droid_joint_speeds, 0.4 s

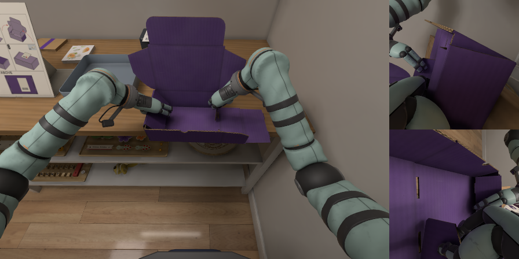R joints 58 19 -11 92 93 -116 -42, 592 -73 892, 55 3 -84, -33 93 -18, 0, tips 19 35 103, 17 44 105, 4 36 103. L joints 53 45 -28 100 96 -80 -33, 574 124 867, 45 -3 -89, 4 100 -2, 40, tips 13 -18 104, 18 -72 105, 3 -70 105. Torso joints 176. Base. Head 0 40. Camera 187 1 1284, 61 0 -79, 0 -100 0

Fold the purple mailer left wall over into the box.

[0.00, 0.00, 0.00, 0.00, 0.00, 0.00, 0.00, 1.00, 0.000, 0.000, 0.000, 0.000, 0.000, 0.000, 0.000, 0.000, 0.000, 0.00, 0.01, 0.00, 0.01, 0.00, 0.00, 0.01, 0.70, 0.001, -0.019, -0.010, 0.001, 0.020, -0.005, 0.001, 0.012, -0.003, 0.000, 0.000, 0.000, 0.000, 0.00, 0.00]
